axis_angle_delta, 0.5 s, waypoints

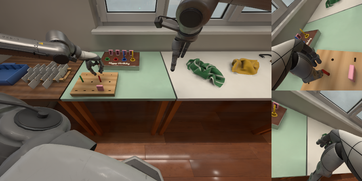R 560 54 247, 0 0 -100, 100 0 0, 104, tips 9 -10 133, 25 112 135, 7 113 135, -11 113 131. L 468 463 111, 1 0 -100, -95 33 -1, 18, tips 16 -33 134, 26 -68 135, 7 -68 136, -11 -43 71. Base. Camera 125 37 487, 60 29 -74, 43 -90 0

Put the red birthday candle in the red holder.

right position: 0.0 0.0 0.0
left position: -0.1 -0.1 -2.0; rotation: 0.21 0.98 0.00 0.5; gripper: 1.4; thumb: 0.0 -0.3 0.0; index: 0.0 0.2 0.0; middle: 0.0 0.4 0.0; ring: 0.0 0.0 0.0
base: 0.0 0.0 0.0
